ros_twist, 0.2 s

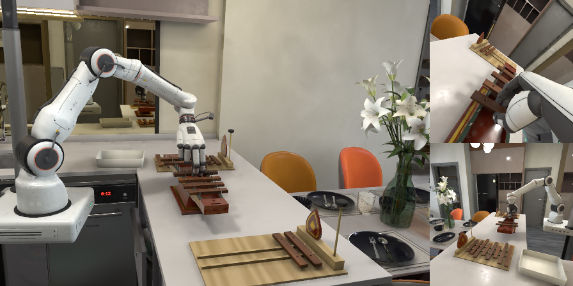R 574 227 132, 2 -1 -100, 15 -99 1, 19, tips 22 47 176, 34 87 178, 9 88 178, -14 60 80, -31 59 72. Base. Camera 476 -1143 589, 12 96 -24, 99 -11 5

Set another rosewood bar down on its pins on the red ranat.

twist: {linear: {x: 0.000, y: 0.000, z: -0.013}, angular: {x: 0.00, y: 0.00, z: 0.00}}
gripper: {position: 0.004}
thumb: {thumb_x: 0.000, thumb_y: 0.000, thumb_z: 0.000}
index: {index_x: 0.000, index_y: 0.000, index_z: 0.000}
middle: {middle_x: 0.000, middle_y: 0.000, middle_z: 0.000}
ring: {ring_x: 0.000, ring_y: 0.000, ring_z: 0.000}
little: {little_x: 0.000, little_y: 0.000, little_z: 0.000}
cmd_vel: {linear: {x: 0.000, y: 0.000}, angular: {z: 0.00}}
